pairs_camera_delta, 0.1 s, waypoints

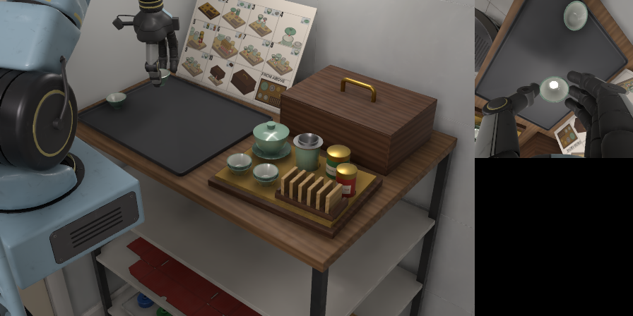R -207 -231 1601, 3 80 60, 9 -60 80, 53, tips 0 -38 176, 30 33 177, 0 38 178, -30 35 178. Base. Camera 838, -3 -83 -56

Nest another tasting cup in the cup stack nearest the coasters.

position x=+88 y=+62 z=-99 rotation rx=-0.5 ry=+0.8 rz=+0.4 grip=-14 thumb thumb_x=+0 thumb_y=+3 thumb_z=-1 index index_x=+0 index_y=+0 index_z=+0 middle middle_x=+0 middle_y=-5 middle_z=-1 ring ring_x=+0 ring_y=+1 ring_z=+0 | base forward=+1 left=+0 turn_left=+0.0
